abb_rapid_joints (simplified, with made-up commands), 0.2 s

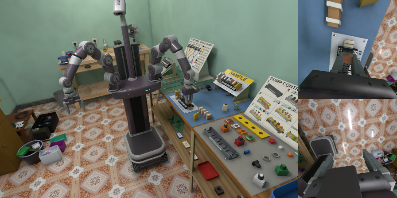R joints 60 10 22 103 0 45 -60, 241 -497 141, 0 0 -100, 0 -100 0, 94. L joints 23 17 28 102 1 32 156, 393 327 62, 0 0 -100, -1 -100 0, 27. Torso joints 637. Base. Camera 1386 -256 776, -83 22 -51, 31 94 -10
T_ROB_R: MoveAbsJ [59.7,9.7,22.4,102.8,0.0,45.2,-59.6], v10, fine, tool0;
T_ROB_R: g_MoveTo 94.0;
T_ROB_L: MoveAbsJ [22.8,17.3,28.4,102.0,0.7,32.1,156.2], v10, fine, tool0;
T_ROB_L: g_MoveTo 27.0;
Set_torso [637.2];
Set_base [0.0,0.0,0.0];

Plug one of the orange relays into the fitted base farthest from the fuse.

T_ROB_R: MoveAbsJ [59.7,9.7,22.5,102.8,0.0,45.1,-59.7], v10, fine, tool0;
T_ROB_L: MoveAbsJ [22.9,17.3,28.4,102.0,0.6,32.2,156.3], v10, fine, tool0;
T_ROB_L: g_MoveTo 42.0;
Set_base [-0.2,0.0,0.0];
